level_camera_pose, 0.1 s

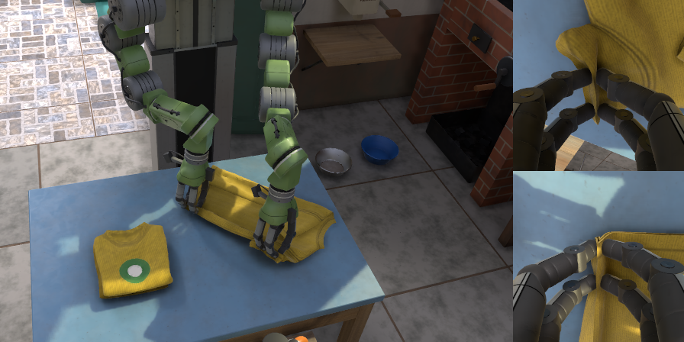R -85 1068 987, -7 99 -15, 40 16 90, 0, tips 18 -6 147, 18 10 147, -18 8 147, -18 -8 148. L 129 1038 834, -2 97 -23, 76 16 63, 0, tips 19 3 147, 18 -12 147, -18 -10 147, -18 6 147. Base. Camera 1096, 6 68 73, 100 -8 0
R479767497493599485540516590000t500500500i500500500m500500500r500500500 L532760458498597477576516563000t500500500i500500500m500500500r500500500 B500500500

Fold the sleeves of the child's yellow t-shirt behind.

R479766497492598481539521589000t500534477i500456467m500456466r500545464 L534757461499596471571521567000t500467476i500545466m500545466r500456465
